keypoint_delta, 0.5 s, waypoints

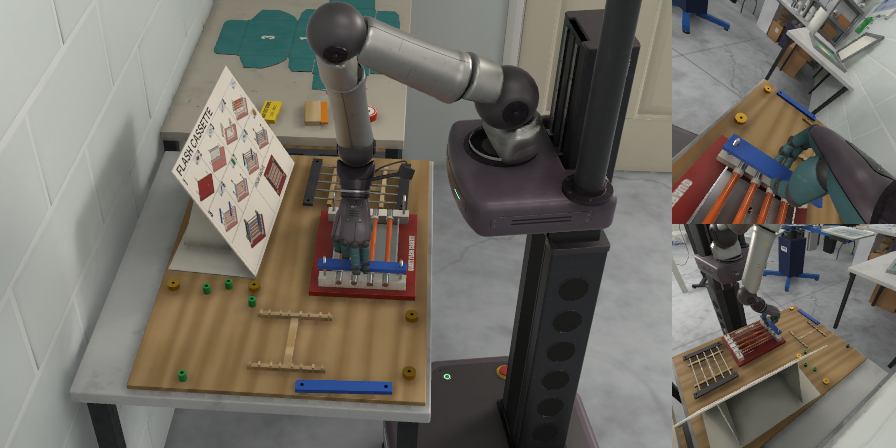R 34 1257 1420, 2 100 0, -10 1 -100, 18, tips 15 28 125, 23 61 125, 7 61 124, -10 43 56, -22 41 51. Base. Camera 1345, -1 63 78, 100 1 0

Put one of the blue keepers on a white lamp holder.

R501508501498500485501500514t503525492i499488496m499489495r501499500l501499500 B500499500
